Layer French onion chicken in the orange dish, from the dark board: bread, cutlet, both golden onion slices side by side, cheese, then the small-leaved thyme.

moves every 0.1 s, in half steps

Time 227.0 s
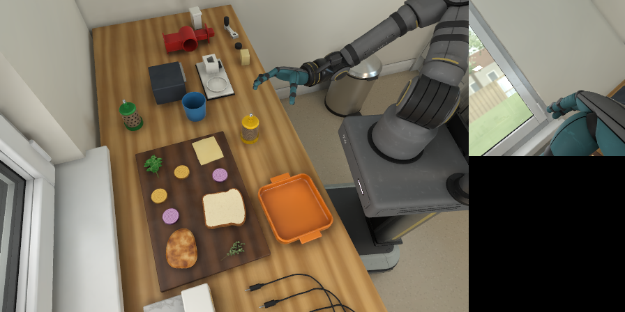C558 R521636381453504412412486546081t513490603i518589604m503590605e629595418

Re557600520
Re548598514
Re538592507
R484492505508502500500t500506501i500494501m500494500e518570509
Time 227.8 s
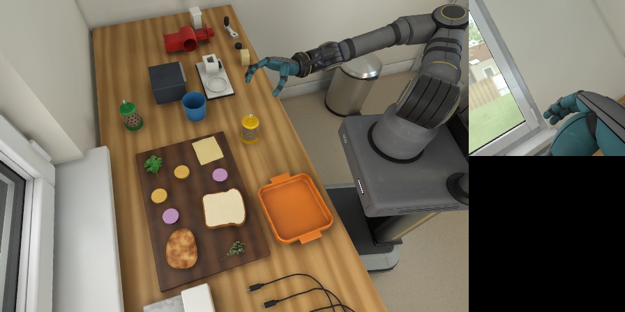C558 R512630383448518416415477548058t513504605i518574606m503575605e635619424

R441446470532516497500t500512500i500489500m500488500
R439442454532516495500t500512500i500489500m500488500
R444442442532518493500t500511500i500490500m500490500
R450442426530518493500t500505500i500494500m500495500
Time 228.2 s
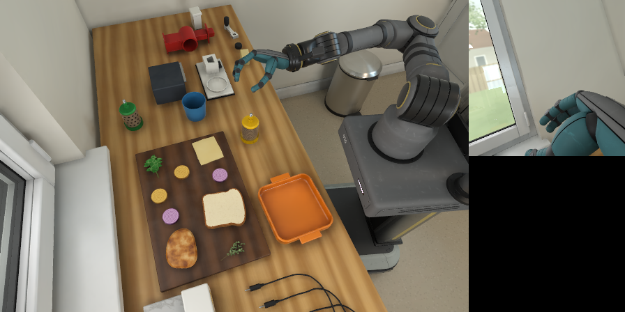C558 R502621374441535427419470550032t513517605i518561606m503561605e622630429

R461442413528518493500t500503500i500496500m500496500
R475446403526516493500t500500499m500499500
R489454400522514491500t500507498i500494498m500497499e390420490
R501466400520512491500t500502500i500499500m500499500e403414479
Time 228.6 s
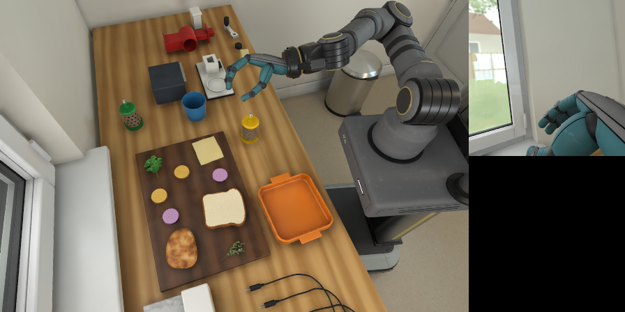C558 R498612358437549440422466553024t513521604i518556605m504558605e601621431

R511476404520512493500t500505499i500497499m500498499e411418469
R519488411518510493500t501510498i500494499m500496499
R525498419516510493500t500499500i500502500m500501500
R524510427516508491500t500496501
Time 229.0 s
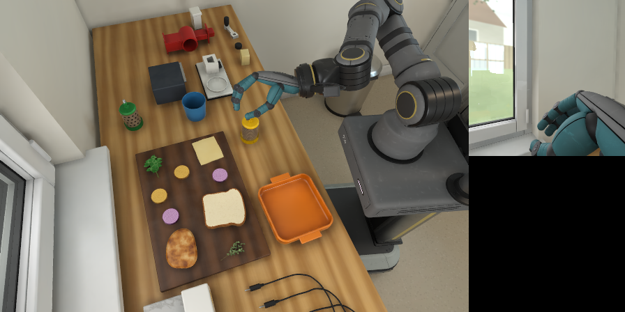C558 R501610342436558450424463554018t513525603i518555605m504557605e586607424

R524520435518508491500
R524530445518508491500
R524538453518510489500
R525552459518512487500
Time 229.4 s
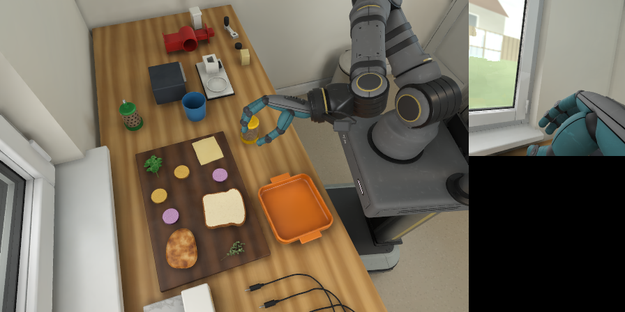C558 R506616332438567460425462554026t513520604i518558605m503559605e578596415

R527564463523512485500e456458439
R531576469525512481500e456464435
R535584477527514479500e458468431
R527586477527514479500e457470423
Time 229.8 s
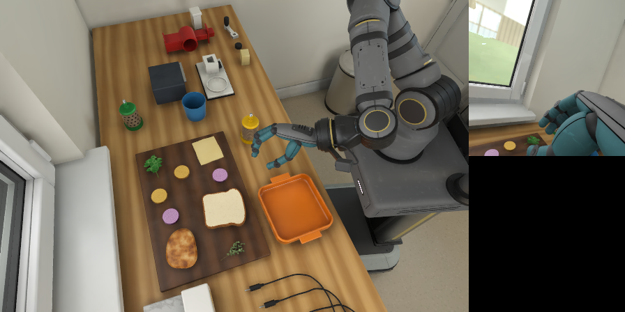C558 R512630327443579477425462554026t513520604i518558605m503559605e570589404

R513584472527514479500e451478414
R499578466523512479500e447488408
R495574462521512479500e445502410
R493572462521510479500e447514414
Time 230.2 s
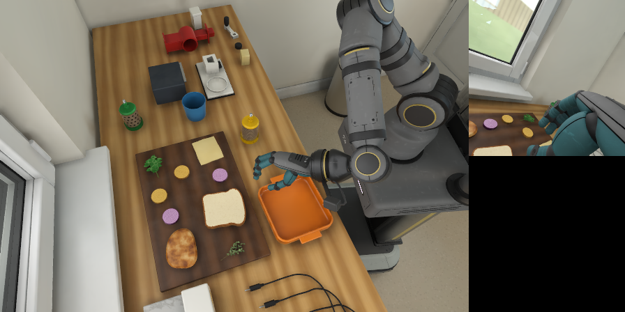C558 R513645321453588493425464555026t513520604i518558605m503559605e561586388

R493574460521510479500e449528416
R491574460519510479500
R491574462517510481500e465528415
R491568464517510481500e475524419
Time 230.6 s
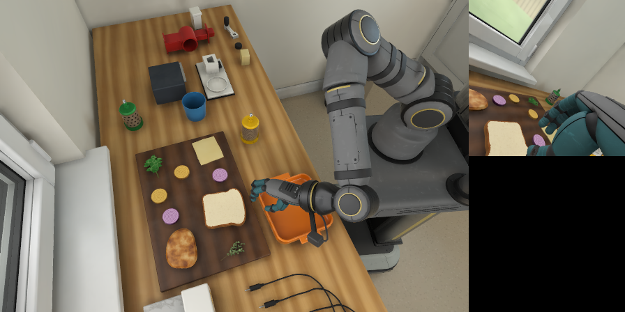C558 R512659315464593507424467556026t513520604i518558605m503559605e553591372

R493564468515508480500e478530429
R495556470513508482500e478540443
R495550474511506484500
R497536482508504488500
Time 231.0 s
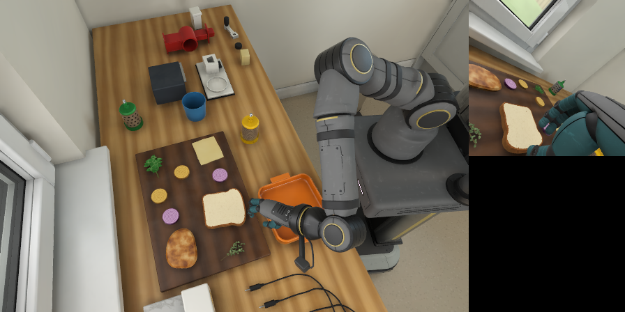C558 R511669309475595517423470557026t513520604i518558605m503559605e549597361

hold
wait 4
R498498502
hold
hold
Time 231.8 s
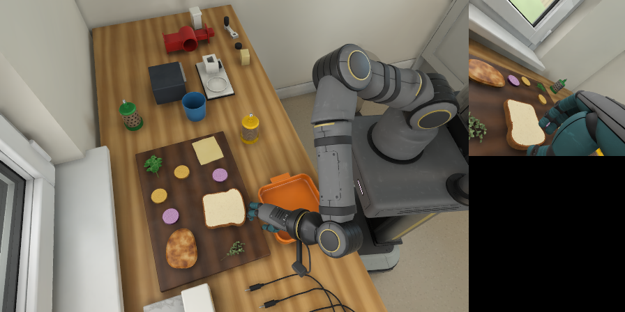C558 R511670309477596518423471556026t513520604i518558605m503559605e548599359

hold
R486516514
R471538525
R459558537
R457566541
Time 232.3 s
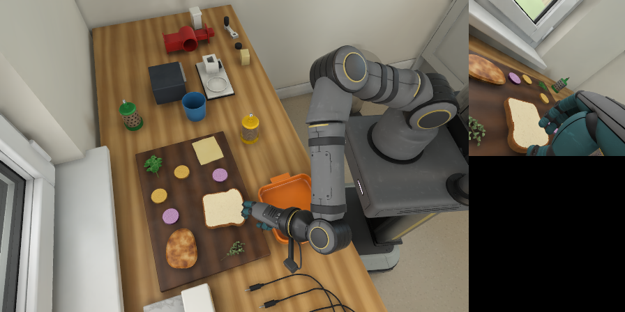C558 R507676312477596518423471556026t513520604i518558605m503559605e547601360

R463564535
R473562525e486536508
R484552513
R490540510
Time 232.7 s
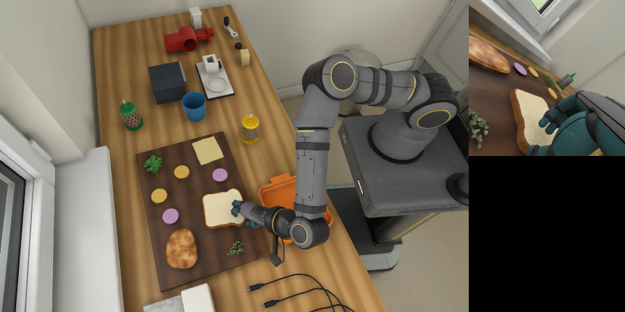C558 R501687317477596518423471557026t513520604i518558605m503559605e544608361

R496522506
hold
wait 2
Rt500502500i500498500m500498500
R498500502t500504500i500496500m500496500
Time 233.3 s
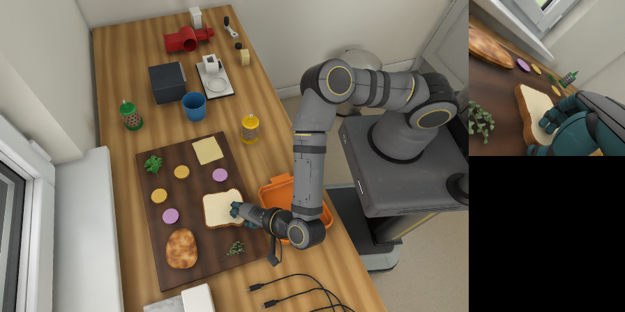C558 R501690318477596518423471556025t513521604i518558605m503559605e544609361

Rm500496500
Rt500504500i500496500m500495500
Rt500503500i500496500m500495500
Rt500503500i500496500m500495500
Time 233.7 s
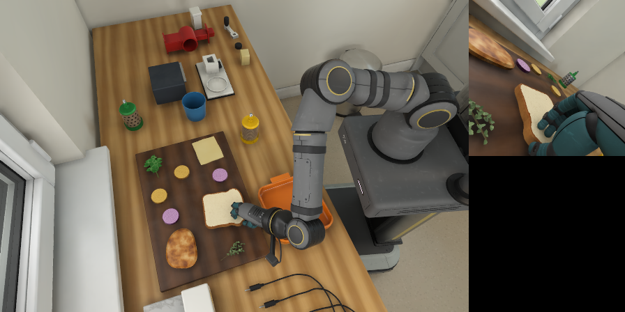C558 R501690318477596518423471556017t513524604i518554605m504554605e544609361

Rt500504500i500495500m500495500
Ri500495500m500495500
Rt500504500i500495500m500495500
Rt500505500i500494500m500494500
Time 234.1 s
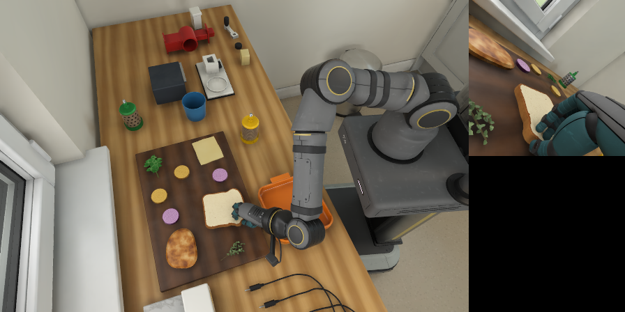C558 R501690318477596518423471556010t513527605i518550606m503549606e544609361

Ri500494500m500494500
Rt500505500i500493499m500493499
Rt500506500i500492499m500493499
Rt500507500i500492498m500493499
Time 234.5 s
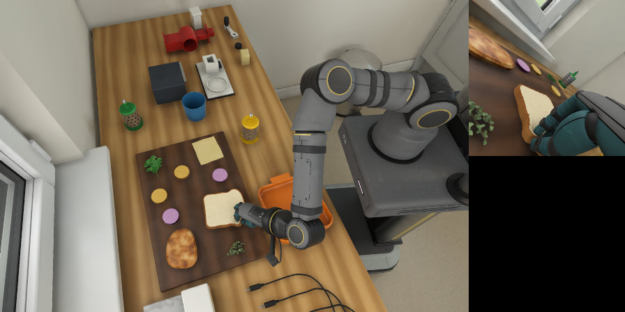C558 R501690318477596518423471556002t513530605i518545606m503544606e544609361

Rt500508499
Ri499496498m500496498
Rt500512496i499493497m501495497
Rt501514496i499492497m501494497
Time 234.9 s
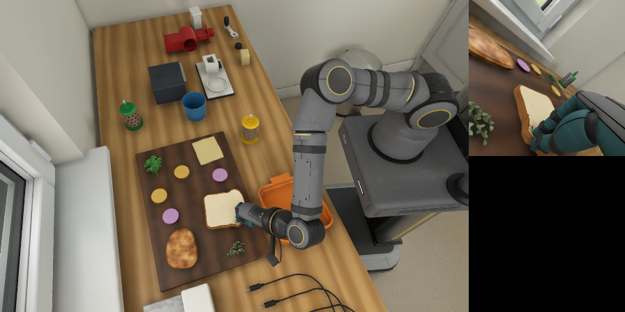C558 R501690318477596518423471556000t512530606i518541605m503541606e544609361

hold
hold
R498500502
hold
Ri498493497
R498500502
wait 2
R498498504
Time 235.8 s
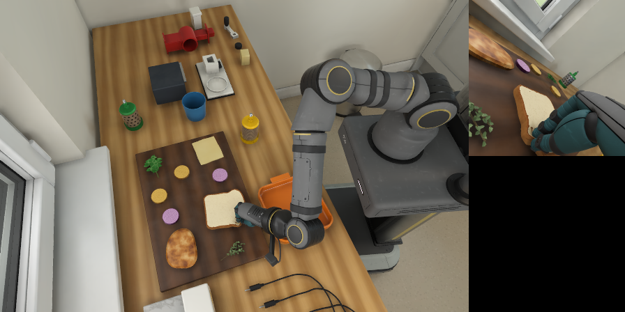C558 R500690318477596518423471556000t512530606i519540605m503540606e544609361

R498488504
R496474504
R494456504
R492442506
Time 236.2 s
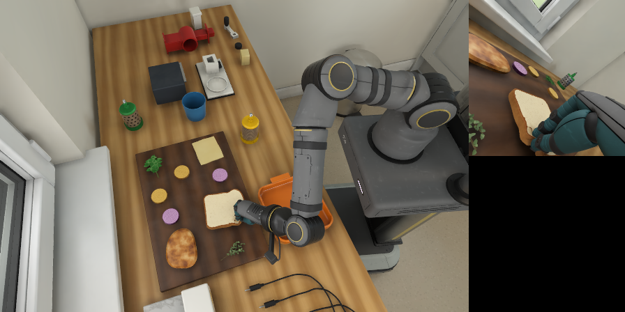C558 R500686318477596518423471557000t512530606i519540605m504540606e545606362

R490426510e515460525
R486414512e519456529
R481402515e523452531
R481398515
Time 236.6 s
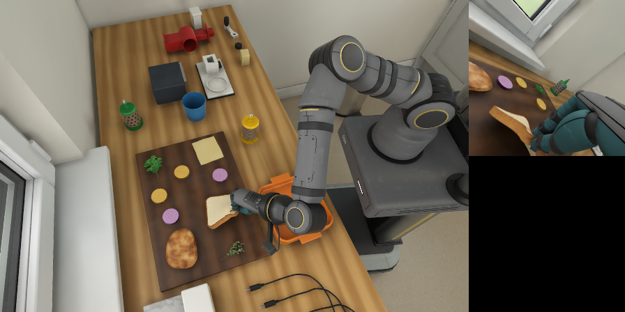C558 R497672320477596518423471556000t512530606i519540605m504540606e548599367

R481404515
R482414513
R484428513
R488442512
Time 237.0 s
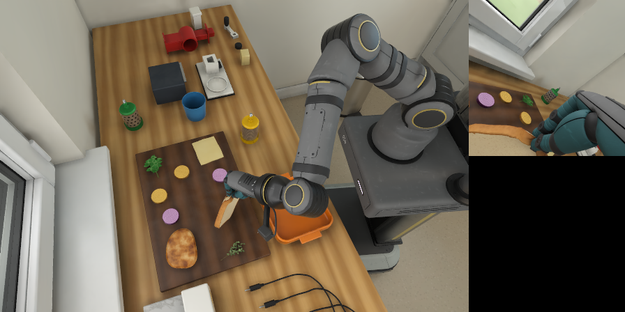C558 R494656322477596518423471556000t512530606i519540605m504540606e553591370

R492464508
R496484504
hold
hold
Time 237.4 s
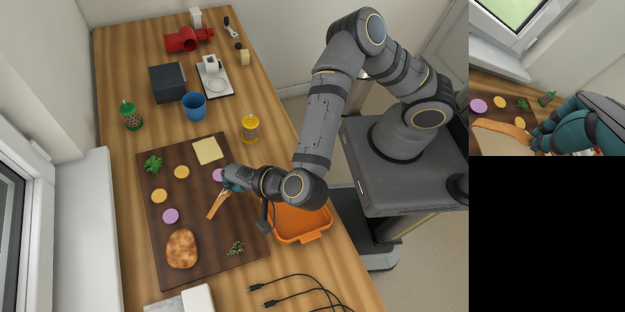C558 R493651323477596518423471556000t512530606i519540605m504540606e554589371

hold
hold
hold
R500502502
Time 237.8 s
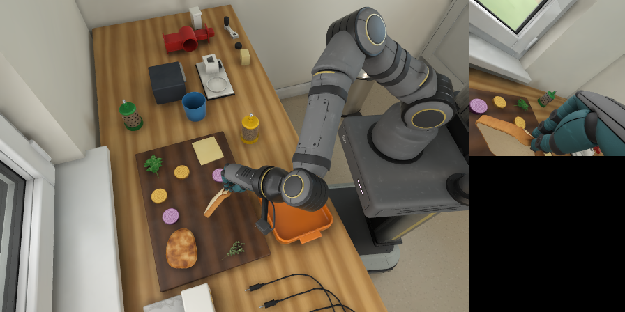C558 R493651323477596518423471556000t512530606i519540605m504540606e554589371

hold
hold
hold
hold
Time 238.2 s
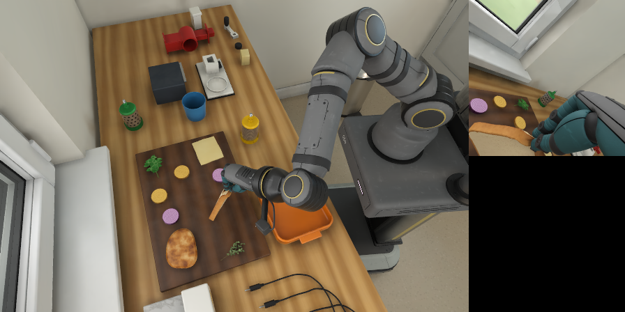C558 R493652323477596518423471556000t512530606i519540605m504540606e554589371

hold
hold
hold
hold
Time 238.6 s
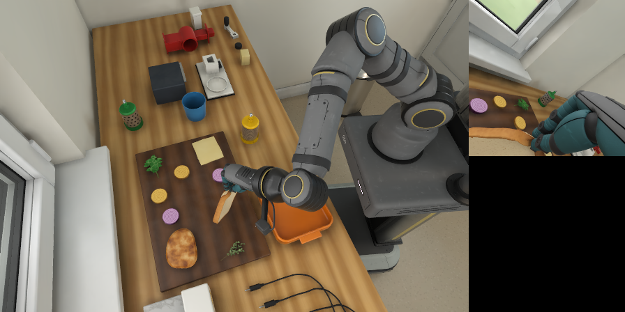C558 R493652323477596518423471556000t512530606i519540605m504540606e554589371

hold
hold
hold
hold
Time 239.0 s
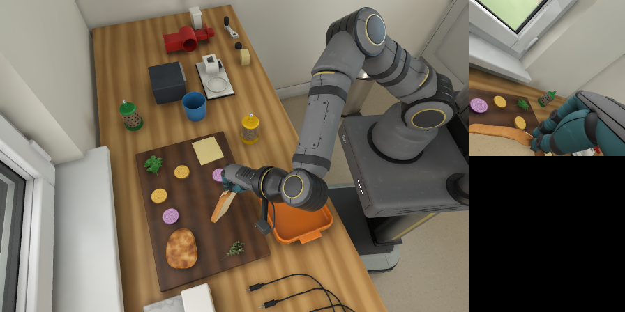C558 R493652323477596518423471556000t512530606i519540605m504540606e554589371

hold
hold
hold
hold
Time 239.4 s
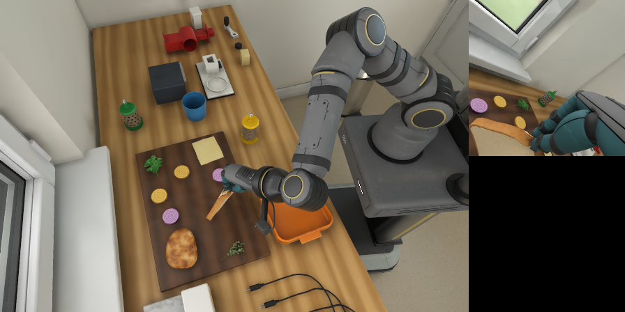C558 R493652323477596518423471556000t512530606i519540605m504540606e554589371

hold
hold
hold
hold
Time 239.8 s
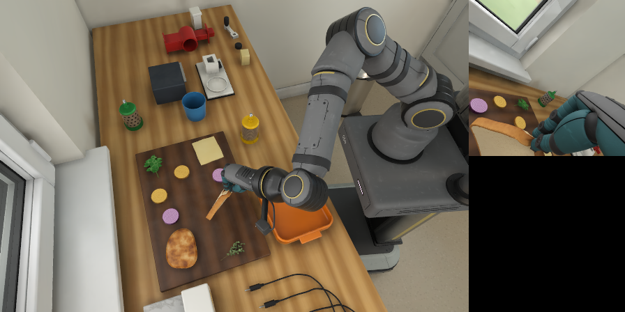C558 R493652323477596518423471556000t512530606i519540605m504540606e554589371

hold
hold
hold
hold
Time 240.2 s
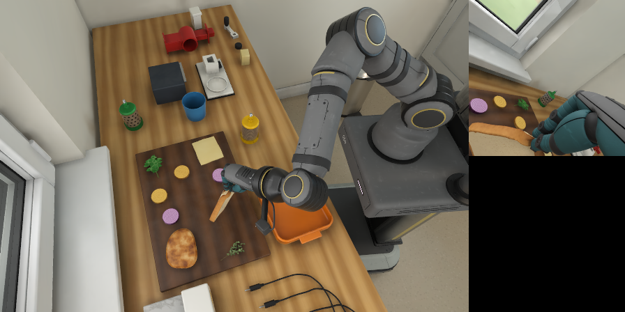C558 R493652323477596518423471556000t512530606i519540605m504540606e554589371

hold
hold
hold
hold
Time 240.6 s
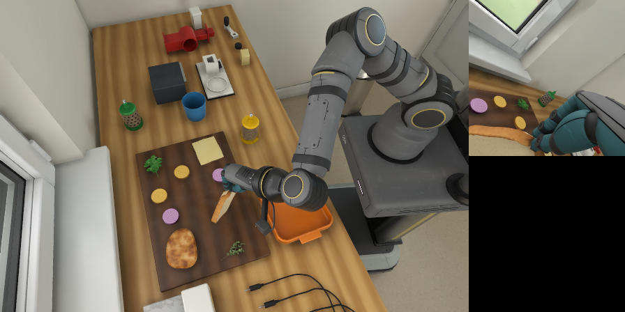C558 R493652323477596518423471556000t512530606i519540605m504540606e554589371

hold
hold
hold
hold
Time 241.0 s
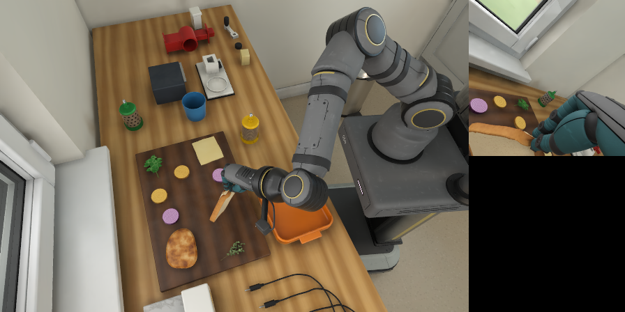C558 R493652323477596518423471556000t512530606i519540605m504540606e554589371

hold
R520500509e504496514
R541504517500498500500
R567506526500496500500
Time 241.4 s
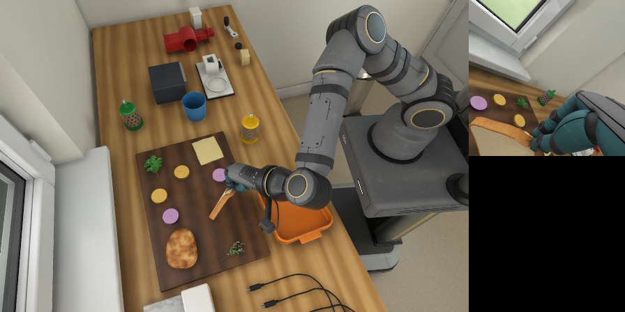C558 R496652324476596518423471556000t512530606i519540605m504540606e555588373

R583508533500494500500
R597508537500492500500e543466543
R605512541500492500500e545470545
R607524542500494500500e537478539
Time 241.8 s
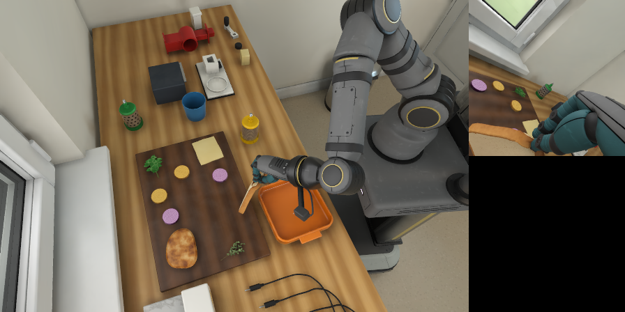C558 R512654330475595516420470552000t512530606i519540605m504540606e562582380

R599540535500496498500
R582564515500496498500
R566582492
R565584468e442540430
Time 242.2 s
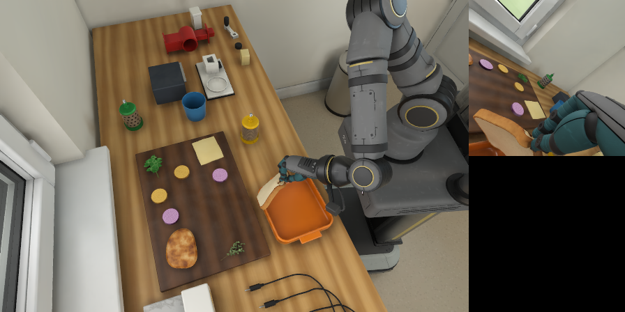C558 R528664334475595515419470550000t512530606i519540605m504540606e562582380

R574576454e441546412
R578572453e457540395
R571576456e468542389
R559576464e481540393
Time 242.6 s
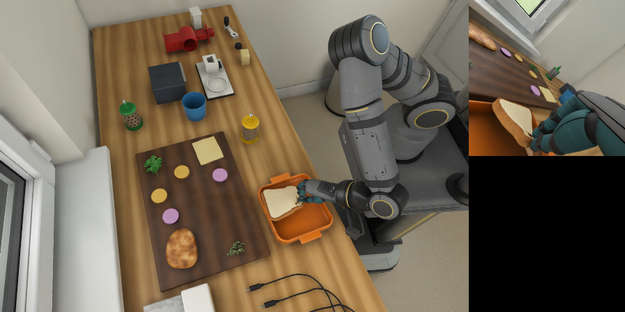C558 R541678326475595516419470550000t512530606i519540605m504540606e553590362

R547572470e487544408
R535558479
R525544485
R514526492
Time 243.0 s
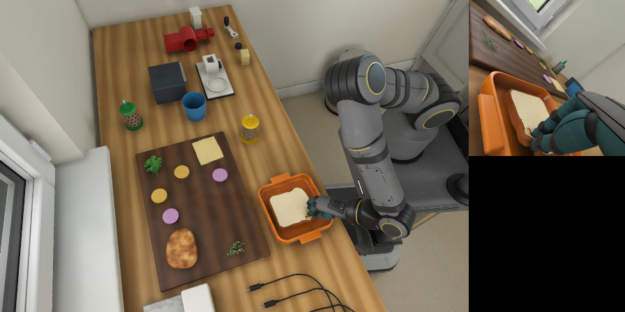C558 R549689321475595516419470550000t512530606i519540605m504540606e551597348

hold
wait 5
R498498500
hold
hold
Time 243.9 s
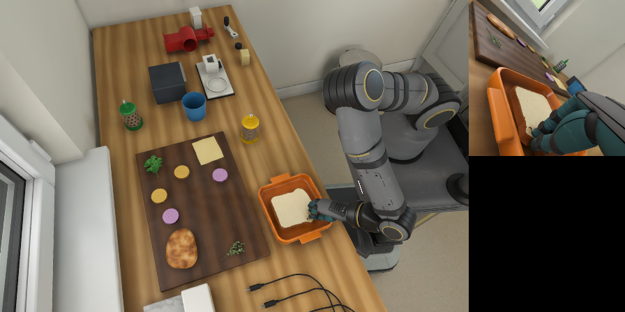C558 R549691321475596515419471550000t512530606i519540605m504540606e551598347

R500498502
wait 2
Rt501512496i499496498m500497498
Rt501503498i499504501m500505500
Rt501494499i500515502m500514501
Rt501491499i500517501m500516500
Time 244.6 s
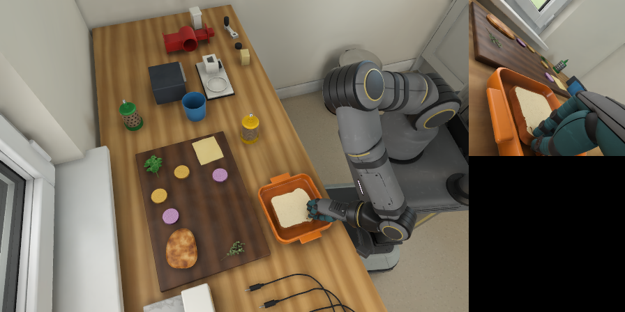C558 R550691321475596515419471550006t512528605i518546606m503548607e551598347

Rt501490499i499515499m500513499
Rt500494499i500510498
Ri500505499
hold
R500496500
